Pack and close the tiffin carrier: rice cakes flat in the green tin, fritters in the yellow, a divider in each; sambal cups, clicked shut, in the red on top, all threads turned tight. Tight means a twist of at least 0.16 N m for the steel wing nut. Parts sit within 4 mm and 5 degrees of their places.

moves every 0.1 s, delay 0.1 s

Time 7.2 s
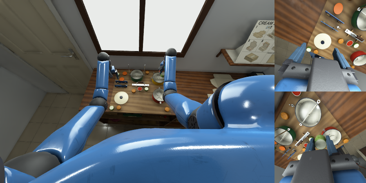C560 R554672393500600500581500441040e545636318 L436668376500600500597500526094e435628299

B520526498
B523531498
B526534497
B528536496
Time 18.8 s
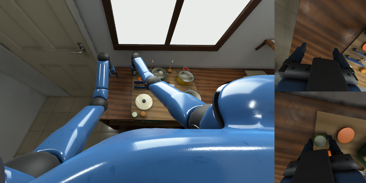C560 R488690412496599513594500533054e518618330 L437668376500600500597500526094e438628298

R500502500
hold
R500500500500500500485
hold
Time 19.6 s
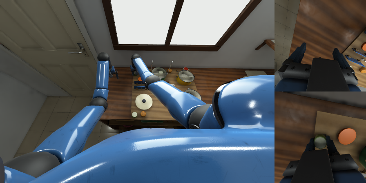C560 R488692412496599513594500533040e517617331 L437668376500600500597500526094e438628298

hold
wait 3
R501492500
R504485501
R513482503
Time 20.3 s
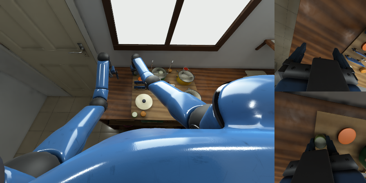C560 R488690412496599513594500533039e518618330 L437668376500600500597500526094e438628298

R522479505
R532473507
R538469508
R541465508499499500500
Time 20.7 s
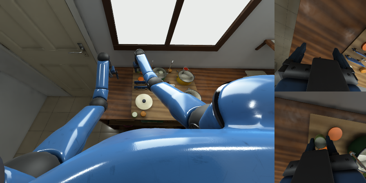C560 R499679415496599513594500533039e525621330 L437668376500600500597500526094e438628298

R542463506499498500500
R542461503499496499500
R540461499498495499500
R539460497497494499500
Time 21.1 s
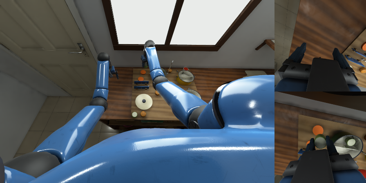C560 R517663417495599512593500538039e533620333 L437668376500600500597500526094e438628298

R538462495496494498500
R534470494496493498500
R529481495496493498500
R523498495496493498500
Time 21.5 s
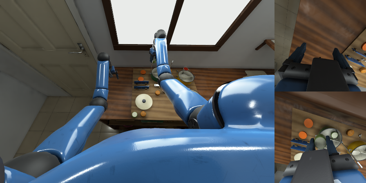C560 R533648415496600506588500547039e540616336 L437668376500600500597500526094e438628298

R517512496497493498500
R510525497497493498500
R506530499498494498500
R502526500499496499500
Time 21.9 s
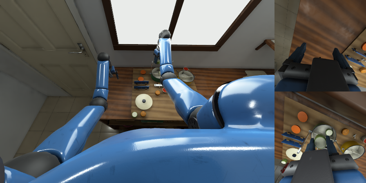C560 R540655413499600501583500556039e542617335 L437668376500600500597500526094e438628298

R500518499499498499500
R500508499
R500502499
hold
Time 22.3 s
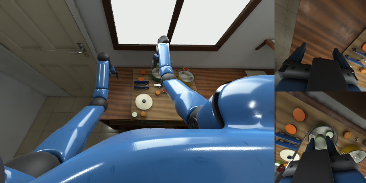C560 R540662413500600500581500558039e542618335 L437668376500600500597500526094e438628298

hold
hold
R500500500 L500501500
R500506500e500506501 L500506499e500507500
R500514500e500515501 L500514499e500516500
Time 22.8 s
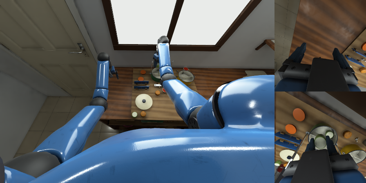C560 R540662413500600500581500558039e542619335 L437668376500600500597500526094e438629298

R500520500e500521500 L500520500e500521500
R500520500e500521500 L500520501e500521500
R500515500e500516500 L500515500e500517500
R500507500e500508500 L500507499e500508500
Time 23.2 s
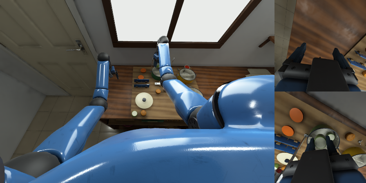C560 R540662413500600500581500558039e542619334 L437668376500600500597500526094e438629298

L500501499
hold
R500499499
hold
